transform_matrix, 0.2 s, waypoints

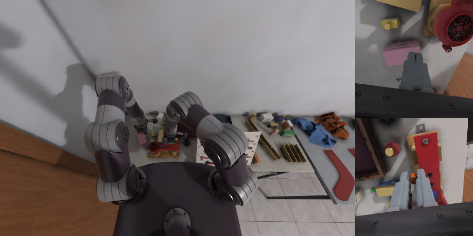R 353 37 938, 2 -1 -100, -100 2 -2, 14. L 403 225 957, -1 0 -100, -100 1 1, 0. Base. Head 0 56. Camera 14 2 1727, 56 0 -83, 0 -100 0
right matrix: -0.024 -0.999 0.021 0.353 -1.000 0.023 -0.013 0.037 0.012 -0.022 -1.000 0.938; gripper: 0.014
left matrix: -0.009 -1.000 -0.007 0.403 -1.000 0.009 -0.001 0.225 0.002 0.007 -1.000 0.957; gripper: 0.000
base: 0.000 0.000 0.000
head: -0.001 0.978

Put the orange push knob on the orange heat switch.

right matrix: -0.018 -1.000 0.020 0.331 -1.000 0.018 -0.005 0.069 0.005 -0.020 -1.000 0.940; gripper: 0.009
left matrix: -0.009 -1.000 -0.007 0.403 -1.000 0.009 0.000 0.225 0.000 0.007 -1.000 0.957; gripper: 0.005
